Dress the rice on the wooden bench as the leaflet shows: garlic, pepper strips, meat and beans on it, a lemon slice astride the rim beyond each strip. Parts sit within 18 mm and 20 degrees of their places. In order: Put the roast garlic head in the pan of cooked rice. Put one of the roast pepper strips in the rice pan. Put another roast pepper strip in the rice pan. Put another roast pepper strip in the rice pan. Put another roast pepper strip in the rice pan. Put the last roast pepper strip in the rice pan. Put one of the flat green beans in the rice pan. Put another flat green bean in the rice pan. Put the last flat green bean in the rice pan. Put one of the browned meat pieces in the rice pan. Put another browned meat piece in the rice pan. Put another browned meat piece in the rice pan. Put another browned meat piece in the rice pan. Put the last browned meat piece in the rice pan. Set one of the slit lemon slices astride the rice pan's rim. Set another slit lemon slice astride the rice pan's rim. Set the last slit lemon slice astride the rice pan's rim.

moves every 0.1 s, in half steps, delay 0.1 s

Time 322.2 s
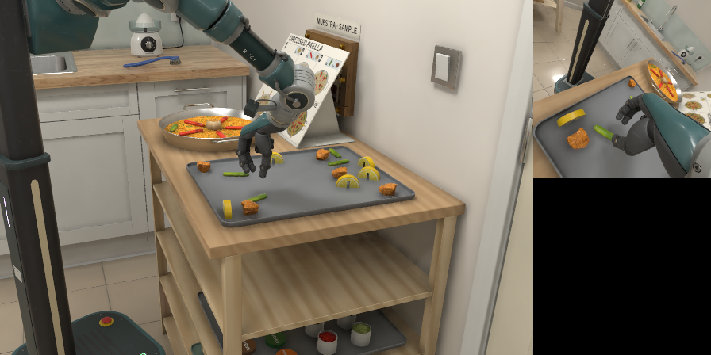C522 R497607530500600500435500576025t514527624i524568625m507567625r490541566l479539559e459505496

R498562502
R498562502t500502500i500499500m500499500
R498550502t501503499i499500500r500500499
R498532500t501506499i499499500m499497499r500500497l500500498
R498514500t501500500i500501500m499500500r499500500l500500501
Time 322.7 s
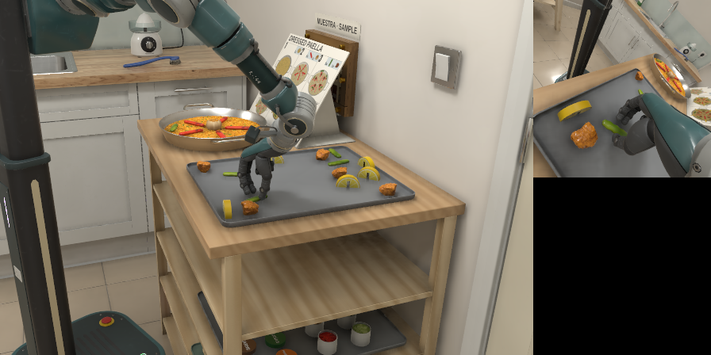C522 R498620531499600499435500576022t515529624i524567625m507566625r490541566l479539559e464511500

Rt500503500i500499500m500498500r499500500l501500500
Rt500503500i500498500m500498500r500500498l500501498
Rt500500501i500499500m500499500r500500501l500500501
Rt500502500i500497500m500496500
Rt500502500i500497500m500496500
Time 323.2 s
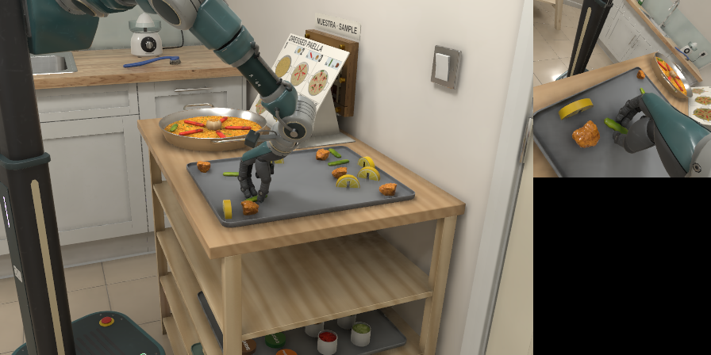C522 R497621530499600499435500576018t515532624i523566625m506564625r490540565l478539559e465512501

Ri500497500m500496500
Rt500499500i500496500m500501500
Rm500501500
Ri500498500m500499500
Rt500505499i500500499m500497499r500500499l501500499
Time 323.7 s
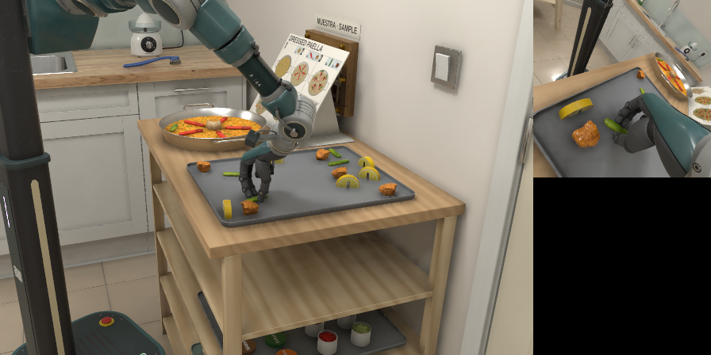C522 R497621530499600499435500576015t515531624i524561625m506562625r490540566l478539560e465512501

Rt500507499m500496499r500500497l501500497
hold
Rt500504499i500498500r500500497l500500497
Rt500504499r500500497l500500498
Ri499497500l500500498
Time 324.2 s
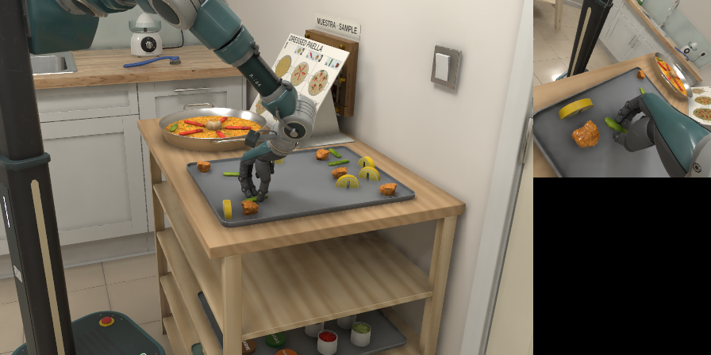C522 R497621530499600499435500576012t516534624i524562625m506560625r490540563l479539557e465512501

Rt500505499m500496499r500501497l501501498
R498490502
R498474502
R495450509
R491428521502502500500
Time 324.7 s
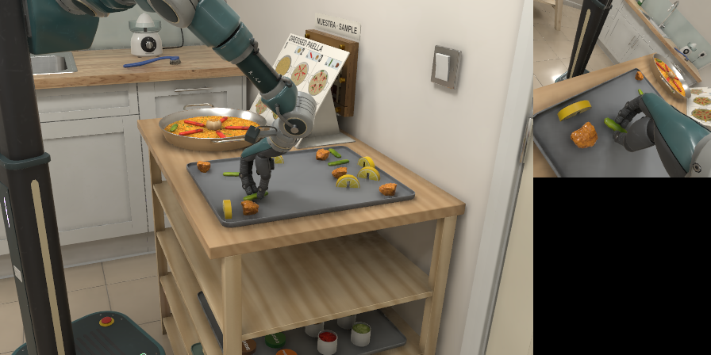C522 R497618531499600499435500576012t515533625i523561625m506560626r490541560l479540554e464511500

R483426548504504501500
R475446579504506503500
R468472605504508503500
R466486613504508503500
R466492614504508503500
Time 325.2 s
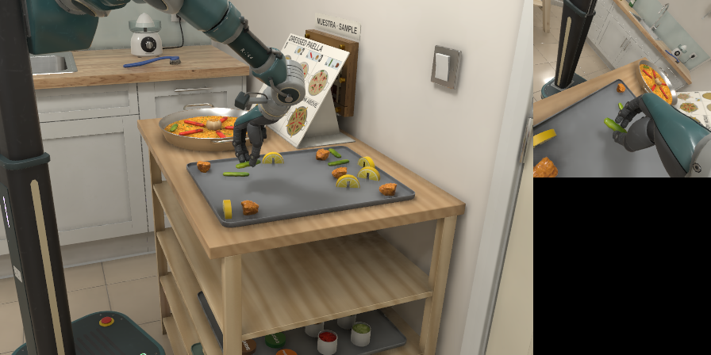C522 R492605548498600502439497579012t515533625i523561625m506559626r490541560l479540554e459505497

R466496612504506503500
R466496614506506503500
R466496612506508503500
R466496612506508503500
R466496612504508501500
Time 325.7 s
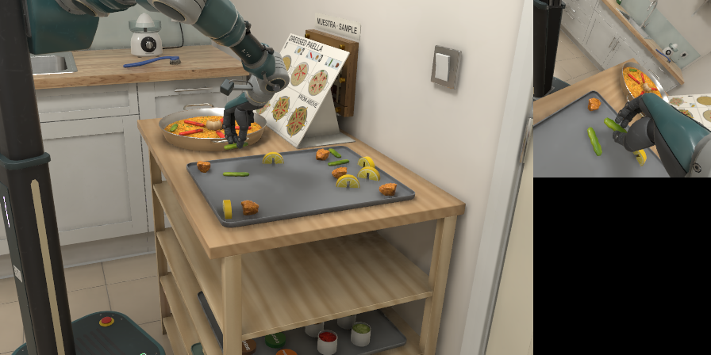C522 R484604576495600505444493583012t515533625i523561625m506559626r490541560l479540554e465510500

R464496614504508501500
R464496614506508501500
R464496612506506503500
R466496612506508503500
R464498612504508503500e542544560
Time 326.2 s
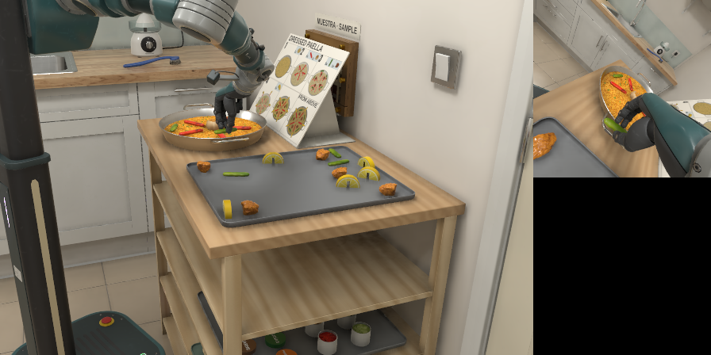C522 R476603604494599509449489585012t515533625i523561625m506559626r490541560l479540554e474520510

R464498612504508501500
R466498612506508501500
R465500610506508503500
R465500610506508503500
R464498612504508503500e532532591
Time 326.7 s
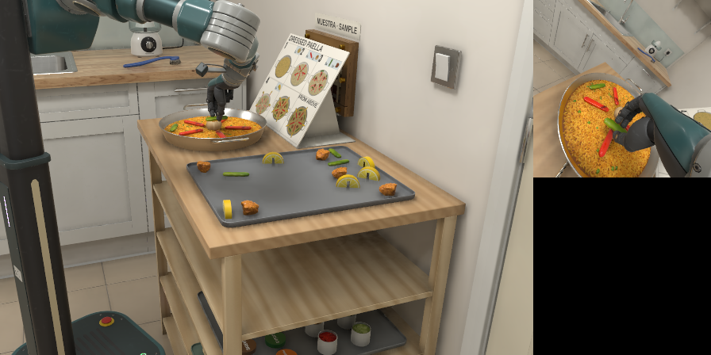C522 R468603632493599513455485588012t515533625i523561625m506559626r490541560l479540554e484532527

R464498612504508503500
R464498612504508501500
R463502610506508501500
R465508610506508501500
R469524597506506503500
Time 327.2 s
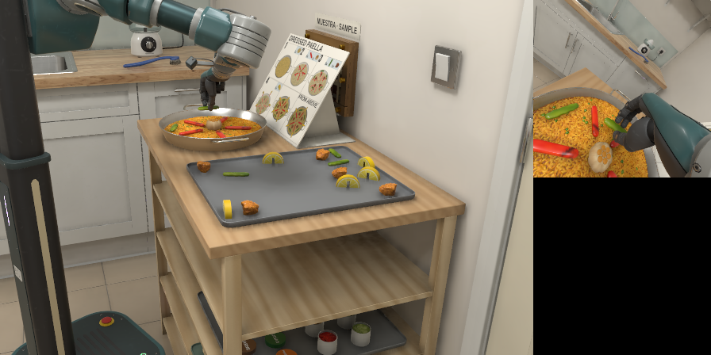C522 R459604663492598517462481590012t515533625i523561625m506559626r490541560l479540554e490542556

R473544577504506503500
R481554548
R489548525
R495532507t499505498i501499499r500501499l500500499
hold
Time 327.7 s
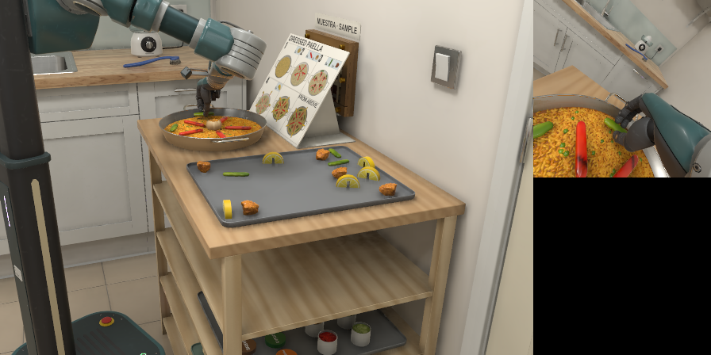C522 R455614675491598519464479591012t515533625i523561625m506559626r490541560l479540554e488550568

R498504500t499503499i500499500m500499499
R496500501t500500501i499500500m500499500r500499501l500500501
Rt500498500i499502500m500502500
Rt501498500i499503500m500503500
Rt500497500i500504501m500503500
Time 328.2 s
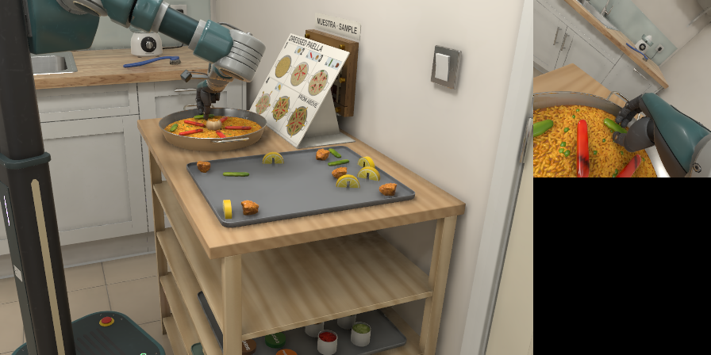C522 R455615675491598519464479591015t515532625i523562625m507561626r490541560l478540554e487551568

Rt500497500i500501501m500503500r500500501l501500501
Rt500498500i501500500r500500502l500500502
Rr500500504
Rr500499504l500500502
hold
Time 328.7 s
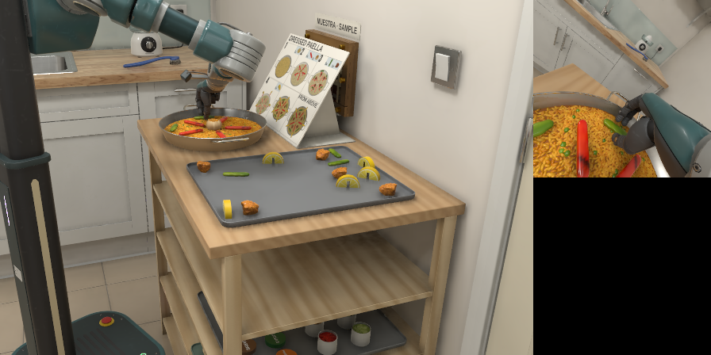C522 R455615675491598519464479591020t515529625i524564625m507564626r490541563l478540556e487551568

Rr500500502l500500502
hold
hold
Rl501499502
Rl501499501
hold
R496500499
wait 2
R499482496e507486495
R500462488t500498500i500503501m500503500e512474486
R508444469498504498500t500497500
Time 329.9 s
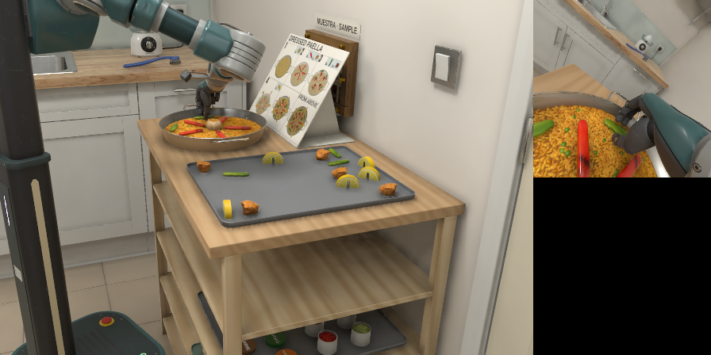C522 R455615675491598519464479591020t515529625i524564625m507564626r490540566l479539559e487550568

R514442445496506497500t500498500i500503500
R523458420496510499500
R525478403494510499500
R527498393494510499500
R529500393494510499500
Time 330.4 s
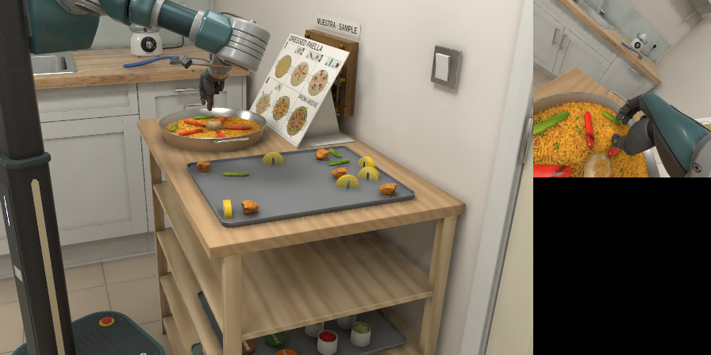C522 R460604660493598517470482593026t515527625i524568625m507567626r490540566l479539559e490542552

R529504393492512499500
R529502393492512499500
R529504393492510499500
R529504393494510499500
R529502393494510499500
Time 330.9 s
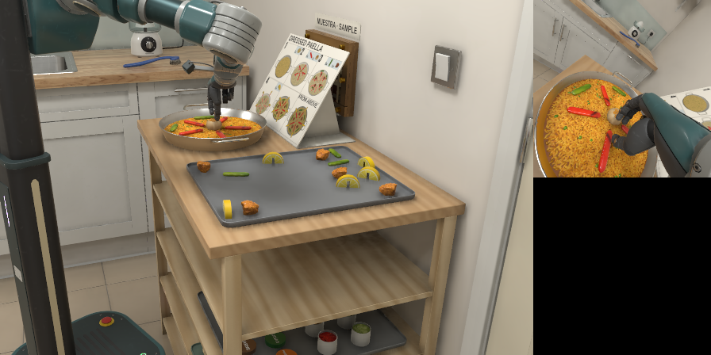C522 R469604630496599512479487597026t515527625i524568625m507567626r490540566l479539559e482530523

R529502393492510499500
R527502393492510499500
R528502395492510499500
R529502393494512499500
R528502395494512499500
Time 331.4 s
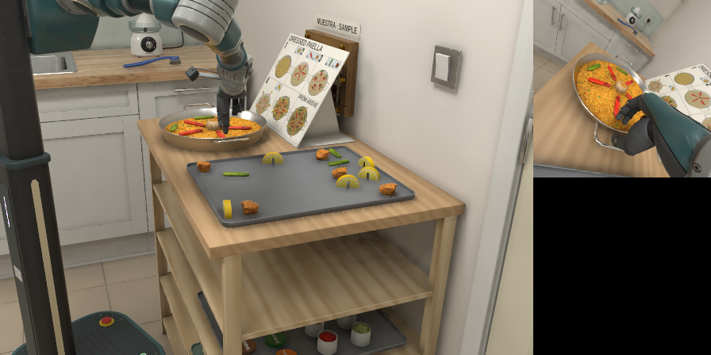C522 R476605605497600507487492599026t515527625i524568625m507567626r490540566l479539559e473519508

R529504393492510499500
R528502395492510499500e445460456
R528502399494510499500
R525500408494510499500
R518502426
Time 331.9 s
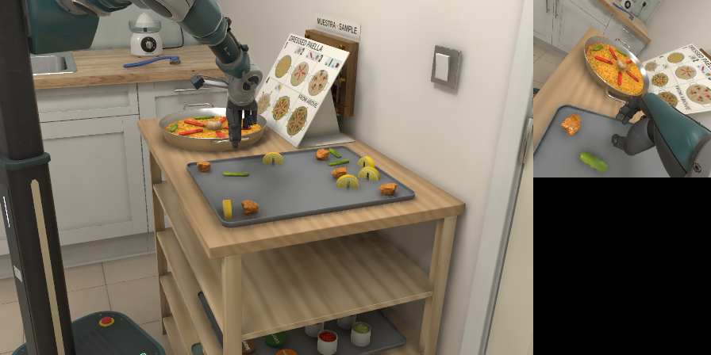C522 R485606579498600502497497600026t515527625i524568625m507567626r490540566l479539559e459508497

R513500447496504499500
R508500473
R501500492498502500500
hold
hold
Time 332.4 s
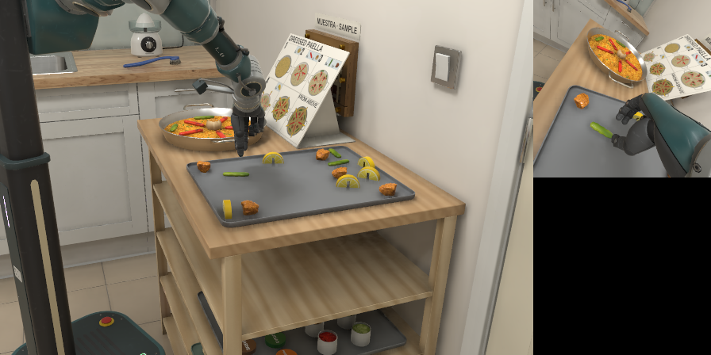C522 R488606566499600500501500600026t515527625i524568625m507567626r490540566l479539559e454505493

R498498502
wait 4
R499498504
hold
hold
hold
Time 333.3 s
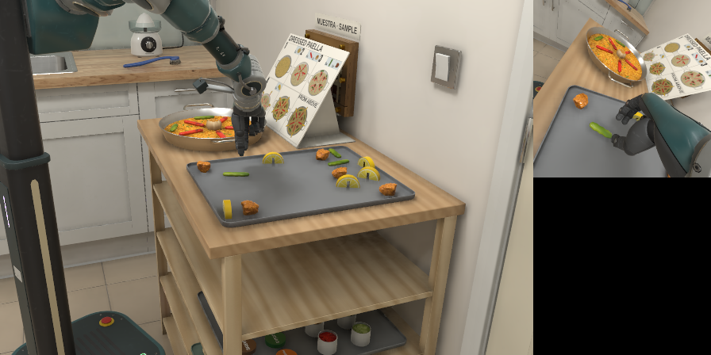C522 R488606567499600500501500600026t515527625i524568625m507567626r490540566l479539559e454505493

R498522502
R498546502500500498500
R498562502
R497562504t500502500i500498500m500498500
R498550502t500506499m500497499
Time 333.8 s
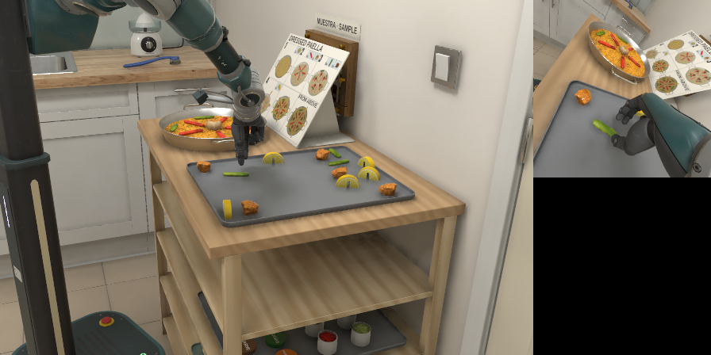C522 R488613567499600500501500600026t515527625i524568625m507567626r490540566l479539559e457508495

R498532502t500501500i500498500m500498500
R498514502
Rt500498500
hold
Rt500502500i500497500m500497500
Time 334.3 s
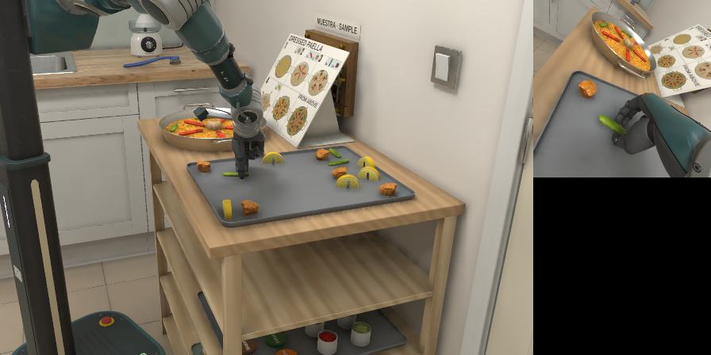C522 R488621567500600500501500600021t515529624i524565625m507565626r490540566l479539559e461512498

Rt500504500i500495500m500494500
Ri500495500
Rt500505500i500496500
Rt500503499i500499499m500499499
Rt500505498i499498499m500498498r500500497l500500498
